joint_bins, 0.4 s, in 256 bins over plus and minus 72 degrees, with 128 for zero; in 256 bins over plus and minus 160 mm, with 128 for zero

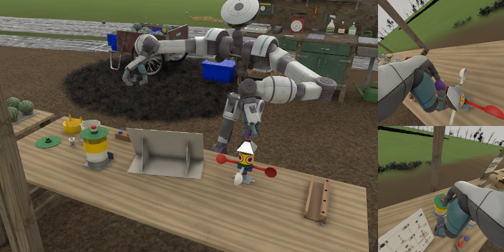R joints 106 49 -73 101 55 -83 92, 830 -216 454, 21 30 -93, 82 -57 0, 20, tips 24 30 133, 25 87 135, 8 54 93. L joints 83 66 -65 116 46 -101 97, 664 418 272, 0 -3 -100, -57 -82 2, 19, tips 25 -31 133, 25 -86 136, 9 -54 93. Torso joints 512. Base. Camera 2068 1057 1085, -72 -53 -45, -60 80 1

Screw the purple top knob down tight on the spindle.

128 128 128 128 128 128 128 44 128 128 128 128 128 128 128 128 128 128 126 129 126 128 123 133 41 128 128 128 128 128 128 128 128 128 128 128 128 128
